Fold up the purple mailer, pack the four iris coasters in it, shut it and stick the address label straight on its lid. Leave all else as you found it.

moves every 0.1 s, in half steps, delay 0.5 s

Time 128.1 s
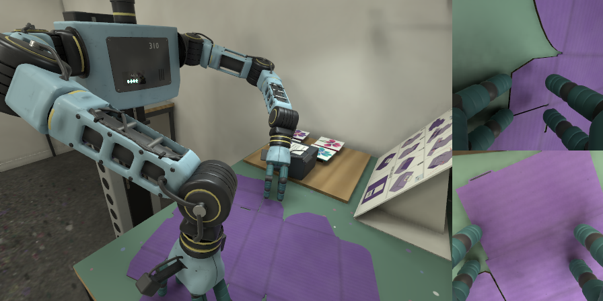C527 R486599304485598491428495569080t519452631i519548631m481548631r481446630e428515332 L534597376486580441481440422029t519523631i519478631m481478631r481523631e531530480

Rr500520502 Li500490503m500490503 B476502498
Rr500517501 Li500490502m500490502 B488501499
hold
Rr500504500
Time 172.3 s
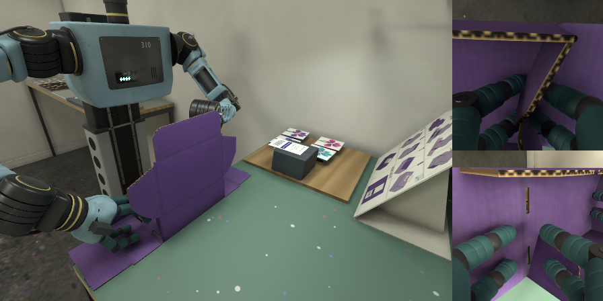C527 R447595340547573550549431554020t518482631i519518631m481524632r481482631e357521335 L484599386496600495562507578000t518506630i519492631m481493630r481508630e499560463

R428510586508542486500
R474510584508528484500
R514510570508516486500
R549508534
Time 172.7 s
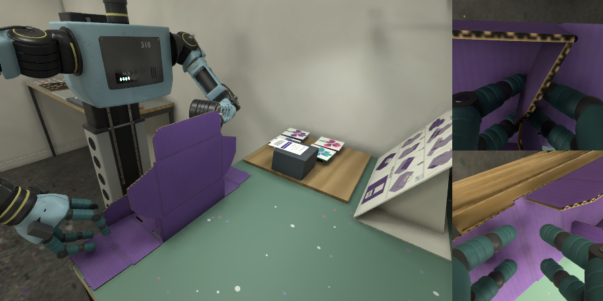C527 R428594337554578531567438540020t518482631i519518631m481519632r481482631e338512346 L484599386496600495562507578000t518506630i519492631m481493630r481508630e499560463

R568504501
R575502478
R573500466m500499500
R570500469
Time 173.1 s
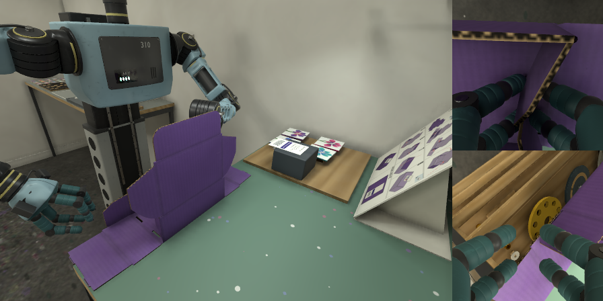C527 R420595350565572522568431525020t518482631i519518631m481519631r481482631e328508357 L484599386496600494562507578000t518506630i519492631m481493630r481508630e499560463

R564500478
R557500492
R550502504m500502500
R543500517
